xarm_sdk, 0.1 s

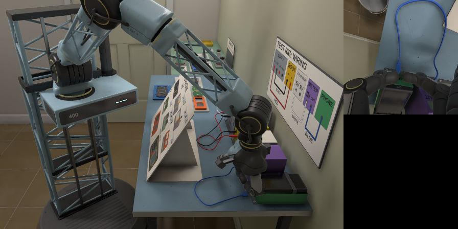R 765 260 49, -7 16 -98, -93 35 12, 6, tips 0 -16 158, 30 122 159, 0 14 160, -30 121 160. Base. Camera 1170 -339 683, -70 53 -49, 60 80 1
arm.set_servo_cartesian([764.9, 259.7, 49.0, 172.9, 7.2, -111.4])
arm.set_gripper_position(35)
arm.move_thumb(0.0, -15.7, 157.5)
arm.move_index(30.3, 122.4, 159.2)
arm.move_middle(0.0, 13.8, 160.1)
arm.move_ring(-30.3, 120.7, 160.4)
base.move(0.0, 0.0, 0.0)

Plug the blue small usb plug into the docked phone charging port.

arm.set_servo_cartesian([766.1, 258.1, 33.8, 172.0, 7.9, -110.1])
arm.set_gripper_position(39)
arm.move_thumb(0.0, -16.2, 157.7)
arm.move_index(30.3, 124.6, 156.7)
arm.move_middle(0.0, 14.3, 160.3)
arm.move_ring(-30.3, 124.8, 157.1)
